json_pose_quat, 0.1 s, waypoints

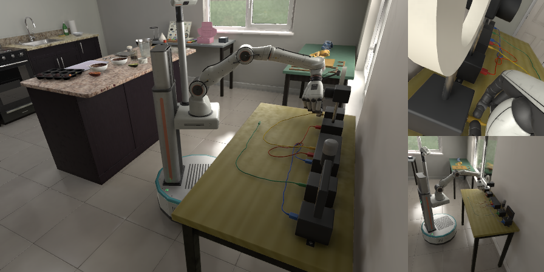R 761 -242 26, 21 -11 -97, -46 -89 0, 0, tips 24 51 154, 26 77 157, 9 64 89, -15 61 79, -31 59 72. Base. Camera 221 -1641 681, -8 87 -49, 100 7 -4
{"arm": {"position": [0.761, -0.242, 0.026], "rotation": [0.029, 0.964, -0.236, 0.115], "gripper": 0.000, "thumb": [0.024, 0.051, 0.154], "index": [0.026, 0.077, 0.157], "middle": [0.009, 0.064, 0.089], "ring": [-0.015, 0.061, 0.079], "little": [-0.031, 0.059, 0.072]}, "base": [0.000, 0.000, 0.000]}

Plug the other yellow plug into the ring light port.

{"arm": {"position": [0.762, -0.242, 0.026], "rotation": [0.029, 0.965, -0.232, 0.117], "thumb": [0.028, 0.070, 0.144], "index": [0.030, 0.059, 0.146], "middle": [0.009, 0.064, 0.090], "little": [-0.030, 0.059, 0.073]}}
